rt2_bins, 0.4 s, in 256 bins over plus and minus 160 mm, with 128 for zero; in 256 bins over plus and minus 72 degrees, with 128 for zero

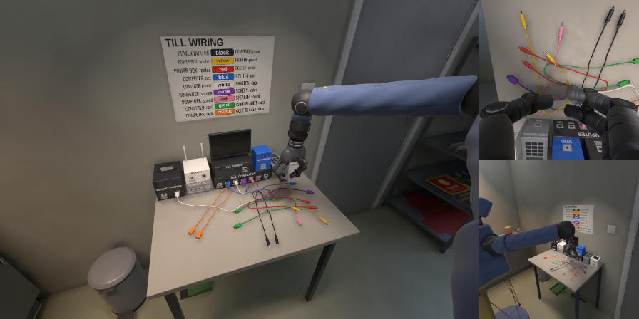R 747 -448 955, 7 1 -100, 0 100 1, 17, tips 0 -21 159, 15 19 160, -15 19 160. Base. Head -17 32. Camera 142 -34 1501, 81 -24 -54, -29 -96 0

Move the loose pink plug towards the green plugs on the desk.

0 122 128 125 128 127 149 225 128 128 128 128 128 128 128 128 128 128 128 128 128 128
